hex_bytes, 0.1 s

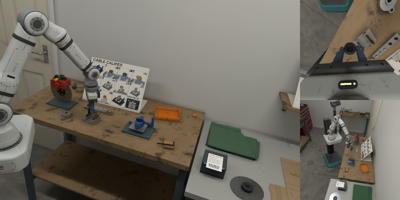R -255 730 1188, -1 100 0, -35 0 94, 39. Base. Camera 852, 5 47 88, 99 -10 0

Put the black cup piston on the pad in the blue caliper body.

6D07717FD800800800BBB800800800
